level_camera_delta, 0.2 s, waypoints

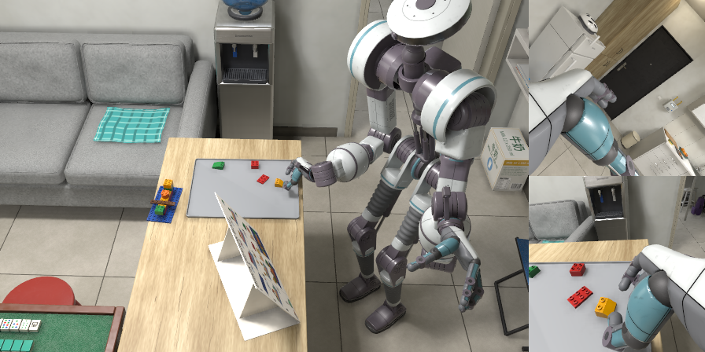R 93 1578 1661, -61 79 10, 16 -1 99, 25, tips 24 26 133, 25 90 135, 9 54 93. L 416 1092 795, -71 16 -69, -70 0 71, 119, tips 21 14 152, 30 -130 154, 6 -130 154. Base. Camera 1616, 0 68 73, 100 0 0

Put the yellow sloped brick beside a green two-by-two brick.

R500501500500500500501t500500500i500499500m500500499 L500500500t500500500i500500500m500500500 B500500500
